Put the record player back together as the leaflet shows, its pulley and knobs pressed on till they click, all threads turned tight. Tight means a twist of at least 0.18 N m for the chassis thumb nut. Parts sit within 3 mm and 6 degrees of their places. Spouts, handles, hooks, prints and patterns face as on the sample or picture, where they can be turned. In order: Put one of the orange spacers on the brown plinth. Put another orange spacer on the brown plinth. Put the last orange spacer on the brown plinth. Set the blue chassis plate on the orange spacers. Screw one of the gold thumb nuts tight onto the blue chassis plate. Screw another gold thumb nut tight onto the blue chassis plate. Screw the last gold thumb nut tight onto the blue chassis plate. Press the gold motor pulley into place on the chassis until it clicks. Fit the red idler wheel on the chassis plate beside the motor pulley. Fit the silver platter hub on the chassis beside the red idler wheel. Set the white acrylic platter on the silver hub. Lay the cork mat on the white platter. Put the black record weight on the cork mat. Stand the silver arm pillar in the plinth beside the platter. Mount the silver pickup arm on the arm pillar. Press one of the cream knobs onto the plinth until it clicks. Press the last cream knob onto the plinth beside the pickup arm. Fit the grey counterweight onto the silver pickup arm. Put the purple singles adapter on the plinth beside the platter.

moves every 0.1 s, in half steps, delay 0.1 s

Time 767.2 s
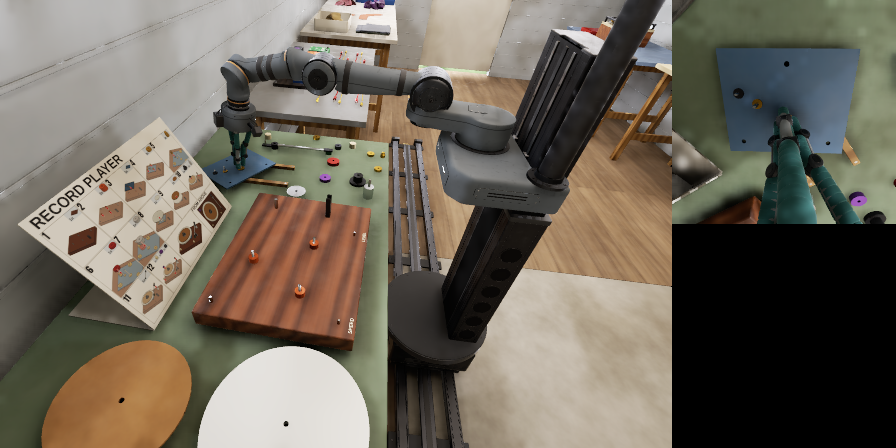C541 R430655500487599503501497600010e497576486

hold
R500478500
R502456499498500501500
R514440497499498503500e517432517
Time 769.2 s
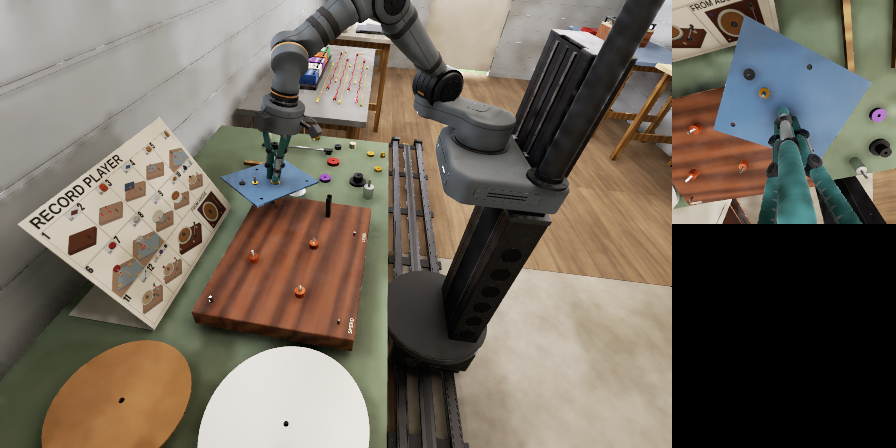C541 R468627434483599496464497593009e528530461

R505500387500484504500
R504500390500486504500
R507500387500486504500
R512500387499486503500
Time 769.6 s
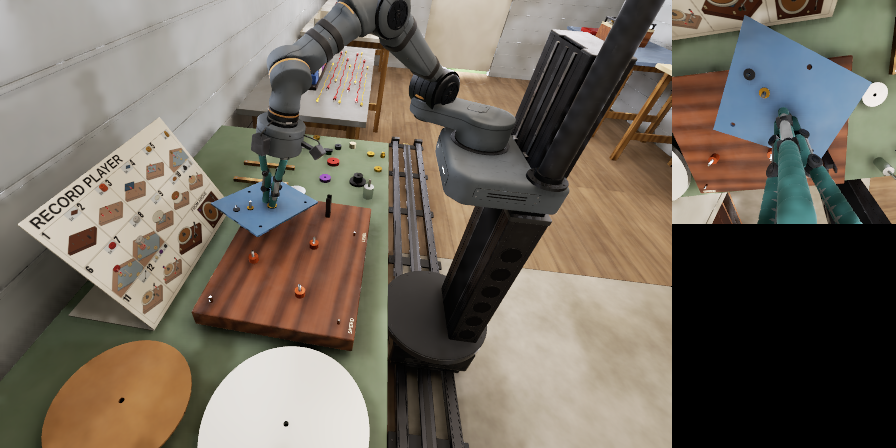C541 R469628410482598494454497589009e527533447

R515502390500486504500
R519504395500486504500
R521504418499490503500
R517500447499492503500
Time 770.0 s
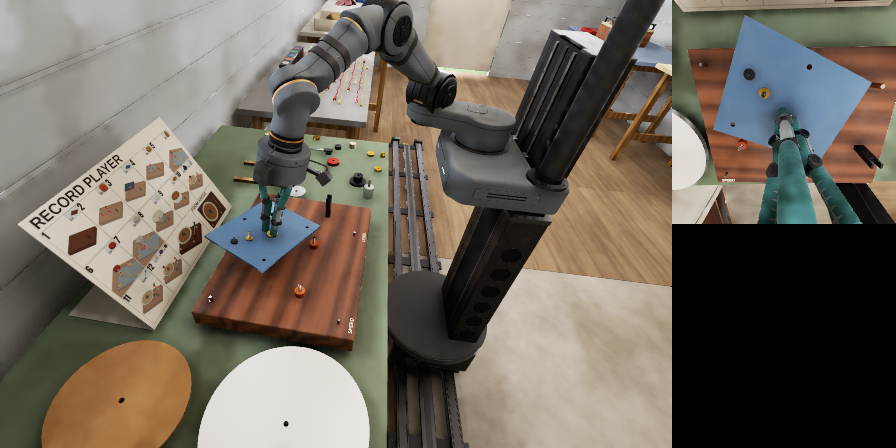C541 R473629389481598493447496585009e527536435

R508498476
R504498492
hold
R500496500
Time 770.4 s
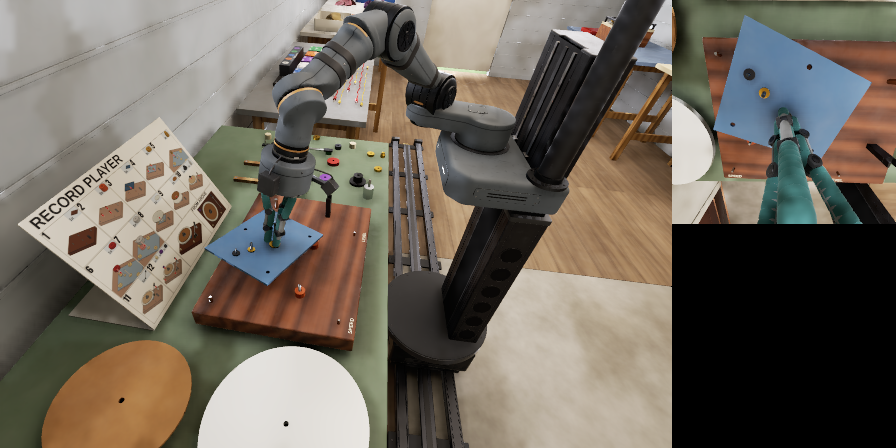C541 R474630384480598492445496583009e527538430

hold
hold
R504500500504486499500
R506504500508472497500
R506506498509466497500
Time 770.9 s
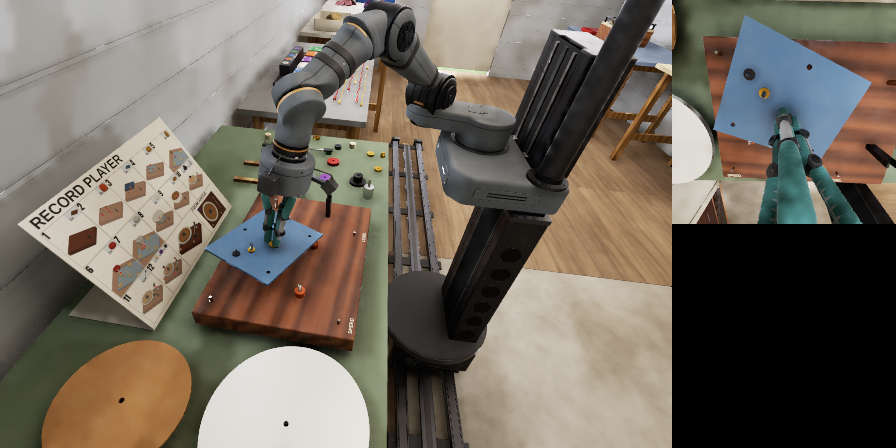C541 R475630384482598492439495579009e527538430

R506504498509466495500
R506504498509464495500
R506502498508468497500
R504502499506480498500
